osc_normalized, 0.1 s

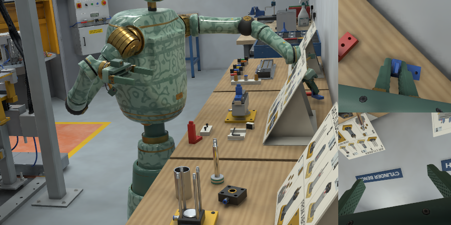R 279 -479 289, 99 2 -13, -1 100 4, 110. L 659 346 50, 37 38 -85, 73 -68 1, 13. Base. Camera 1147 -1761 610, -49 82 -28, 87 49 -9

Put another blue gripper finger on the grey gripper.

[0.000, 0.000, 0.000, 0.000, 0.000, 0.000, -1.00, -0.056, -0.074, 0.088, -0.103, 0.002, 0.191, 1.00, 0.000, 0.000, 0.000]
